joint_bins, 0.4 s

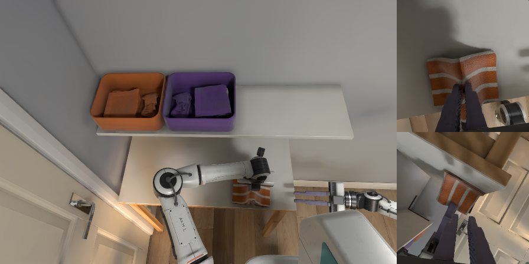R joints 70 62 -108 103 4 40 30, 404 -78 846, 8 98 -19, -93 1 -37, 18. L joints 99 29 -105 107 -91 76 75, 441 95 843, 10 -1 -99, -5 -100 0, 9. Torso joints 299. Base. Camera 61 202 1923, 51 11 -86, 6 -99 -8

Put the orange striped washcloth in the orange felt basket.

128 128 128 128 128 128 128 36 139 133 135 140 131 136 93 14 128 128 128 128
